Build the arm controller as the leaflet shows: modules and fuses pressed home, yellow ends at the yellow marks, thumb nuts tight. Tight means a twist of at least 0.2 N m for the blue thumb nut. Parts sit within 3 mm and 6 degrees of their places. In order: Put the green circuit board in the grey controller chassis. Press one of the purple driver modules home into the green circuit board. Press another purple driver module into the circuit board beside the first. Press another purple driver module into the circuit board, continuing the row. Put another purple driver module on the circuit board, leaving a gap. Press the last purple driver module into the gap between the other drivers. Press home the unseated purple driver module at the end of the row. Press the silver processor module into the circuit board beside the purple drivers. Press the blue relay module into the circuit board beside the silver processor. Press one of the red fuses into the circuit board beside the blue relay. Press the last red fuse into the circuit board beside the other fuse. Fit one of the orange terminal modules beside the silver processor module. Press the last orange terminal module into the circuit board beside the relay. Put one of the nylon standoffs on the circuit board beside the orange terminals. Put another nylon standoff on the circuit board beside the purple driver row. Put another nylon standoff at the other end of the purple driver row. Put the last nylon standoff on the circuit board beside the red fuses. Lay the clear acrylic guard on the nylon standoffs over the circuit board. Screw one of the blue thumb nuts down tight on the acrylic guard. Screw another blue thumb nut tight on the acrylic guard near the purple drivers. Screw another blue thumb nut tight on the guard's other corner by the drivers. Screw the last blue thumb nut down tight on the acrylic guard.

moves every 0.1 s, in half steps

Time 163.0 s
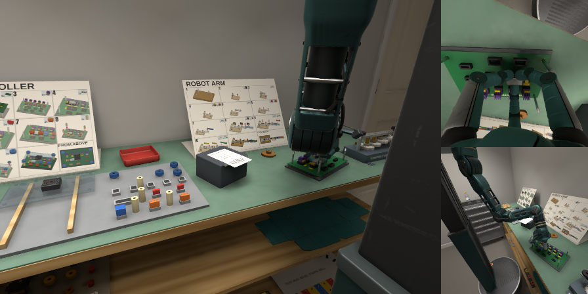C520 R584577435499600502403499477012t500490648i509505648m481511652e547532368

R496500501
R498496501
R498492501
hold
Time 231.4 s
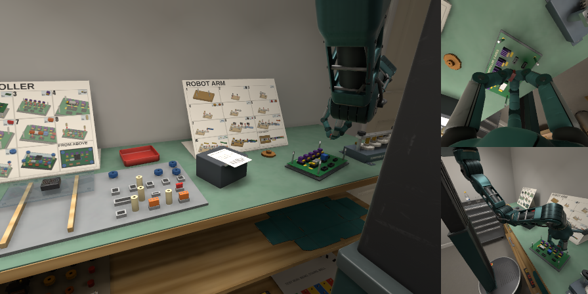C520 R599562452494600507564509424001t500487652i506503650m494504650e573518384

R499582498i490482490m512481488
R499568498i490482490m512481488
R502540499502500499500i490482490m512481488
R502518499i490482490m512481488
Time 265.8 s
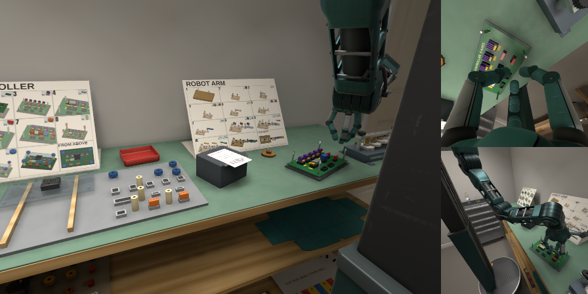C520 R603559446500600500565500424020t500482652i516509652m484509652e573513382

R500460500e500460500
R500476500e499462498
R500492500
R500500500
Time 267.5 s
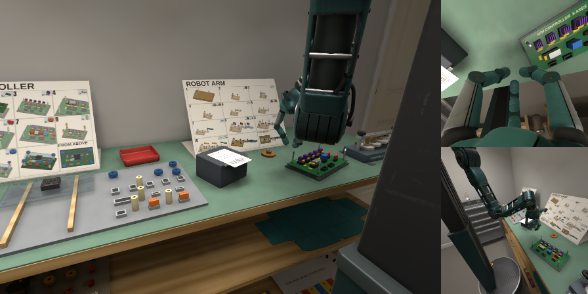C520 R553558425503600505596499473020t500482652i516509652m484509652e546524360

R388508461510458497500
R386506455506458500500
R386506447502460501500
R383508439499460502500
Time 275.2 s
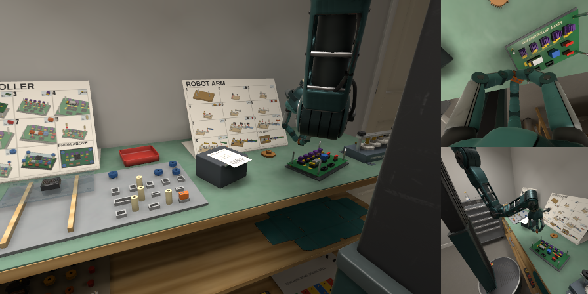C520 R564557433511598514598492482009t500489650i510506650m486508652e550522365

R537498572542416460500t501508496i483488488m520494490
R540494569538416453500t501506497i485490490m517496492
R541494559530418449500t501507496i484489488m519494490
R540494548521420445500t501508496i483489488m521494489
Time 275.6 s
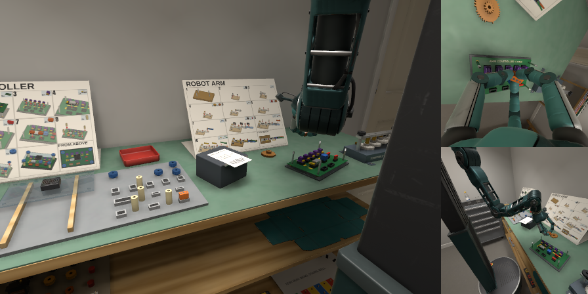C520 R573556448523584549583457535009t500489650i510506650m486508652e550521368

R536496535510422445500t501508496i483489488m521494489
R532498524500424446500t501508496i483489488m521494489
R531502512491426449500t501508496i483490488m521494489
R530504501483426451500t501508496m521494488
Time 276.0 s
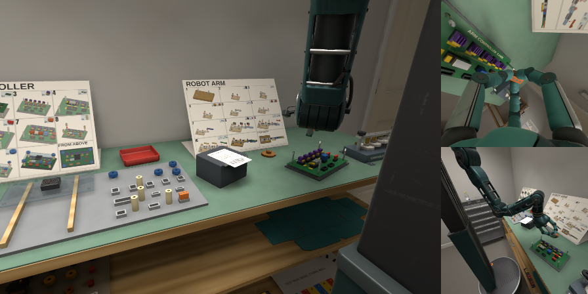C520 R580556453522576561530435570009t500489650i510506650m486508652e550520371

R524508490473426454500t501508496m521493488
R518510482466424458500i483490489m521493488
R512512471460422464500m521494488
R507512462454420472500i483491489m522494488
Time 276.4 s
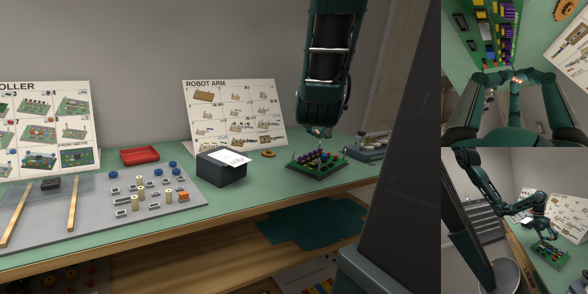C520 R584558448512586550467456583009t500489650i510506650m486508651e550519373

R497512451446418481500i483491489m522493488
R491512444442416488500i483491489m522493488
R484510440441414499500i483491489m522493488
R482504449445414506500i483492489m522493488
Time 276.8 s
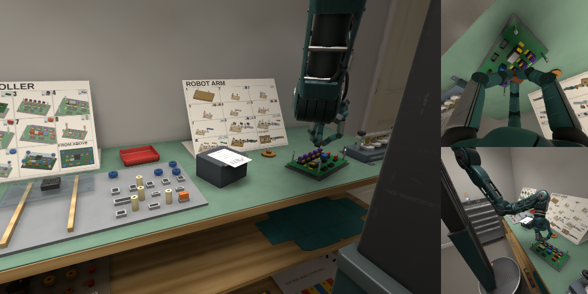C520 R581561435495599513418489556009t500489650i510506650m486508651e550517376

R490502488466412504500t500507496i483492489m522493488
R497504532488410502500i483492489m522493487
R495504554498410501500i483492489m522493487
R493504559500408500500i483493489m522493487
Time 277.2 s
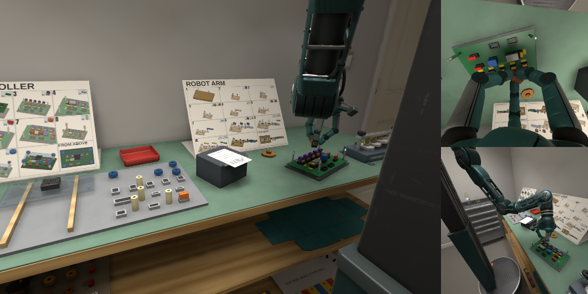C520 R580561441492600496401492494009t500489650i510506650m486508651e549516379

R486504558502408501500i483493489m522493487
R477504555502408501500i483493489m522493487
R470502553501410502500i483493490m522493488
R468502547501412502500i483493490m523493487
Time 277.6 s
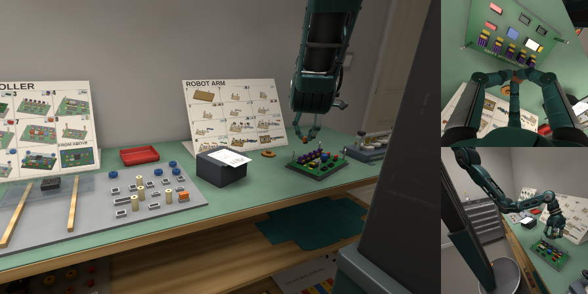C520 R575562452495599491427490432009t500489650i510506650m486508651e549514382

R471502536502428501500i483493490m523493487
R478502523502450501500i483494490m523493487
R487502512502474501500i483494490m523493487
R495500504502490501500i483494490m523493487
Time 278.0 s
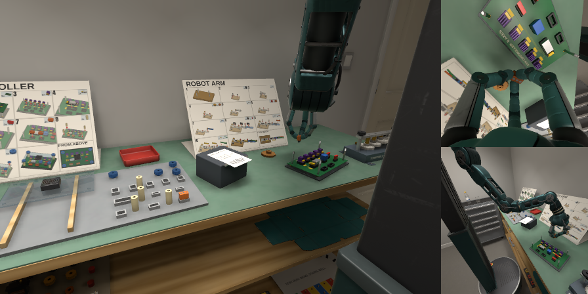C520 R572563457498600490453491412009t500489650i510506650m486508651e548513384

Ri483494490m523493487
Ri483494490m523493487
Rt500507497i483494490m523493487 B499500500
Ri483495490m523493487 B491500500
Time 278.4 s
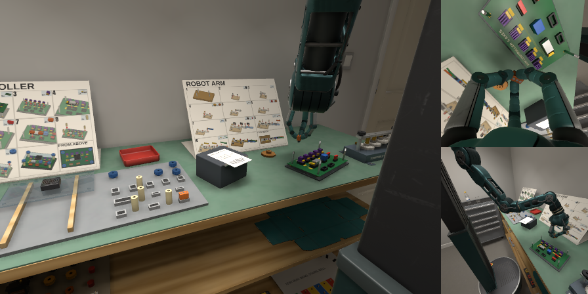C520 R572563456498600491453491412009t500489650i510506650m486508651e548513383

Ri483495490m523493487 B476500500
Ri483495490m523493486 B461500500
Ri482495490m523493486 B451500500
Ri482495490m523492486 B448500499
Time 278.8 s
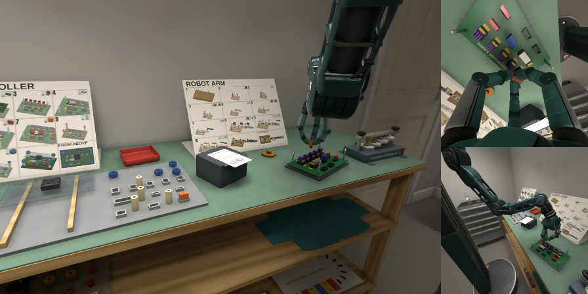C520 R580563441498600491453491412009t500489650i510506650m487508651e555513370

Ri482495490m523493486 B453500499
Ri482495490m523493487 B465500500
Ri482496490m523493486 B481500500
Ri482496490m523493486
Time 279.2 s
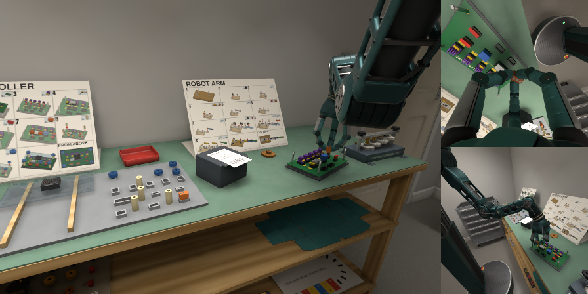C520 R586562429497600491453491412009t500489650i510506650m487508651e563514356

Rt500506496i482496490m523493486
Ri482496490m523493486
Ri482496491m523493487
Rt500506497i482496490m522493487
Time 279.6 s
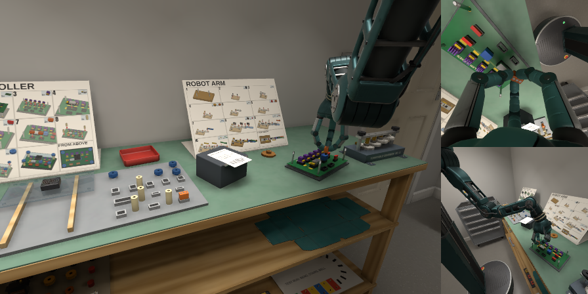C520 R586563430498600491453491412009t500489650i510506650m487508651e563513356

Ri482496490m522493487
Ri482496490m523493486
Ri482496490m523492486
Ri482497490m523492486
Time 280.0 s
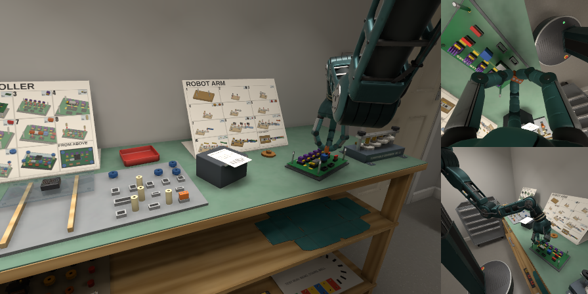C520 R586563430498600491453491412009t500489650i510506650m487508651e563513356

Rt499506497i482497490m523493486
Ri482497491m523493487 E492500
Ri482497491m523492487 E473500
Ri482497490m523492486 E443500
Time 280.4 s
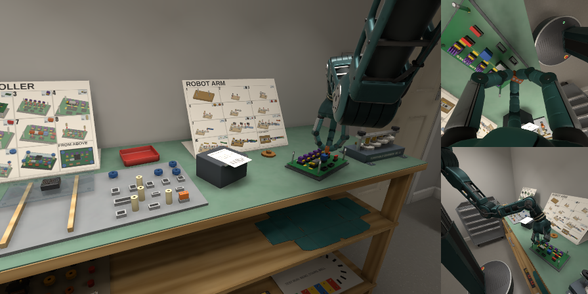C520 R586563430498600491453491412009t500489650i510506650m487508651e563513356

Rt499505498i482497491m523492486 E412500
Rt499505498i482497491m523492486 E383500
Rt499505498i482497491m523492486 E361500
Ri482497491m523492486 E347500
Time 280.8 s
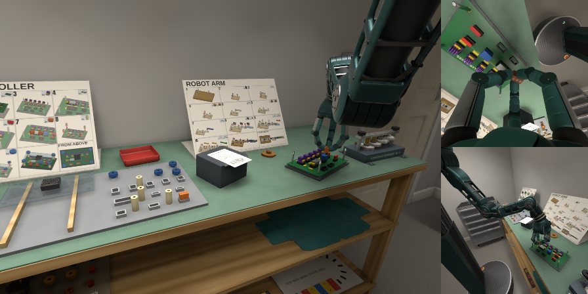C520 R586563430498600491453491412009t500489650i510506650m487508651e563513356

Ri482498491m523492486 E342500
Ri482498491m523492486 E347500
Ri482498491m523492486 E361500
Rt499505497i482498491m524492485 E385500
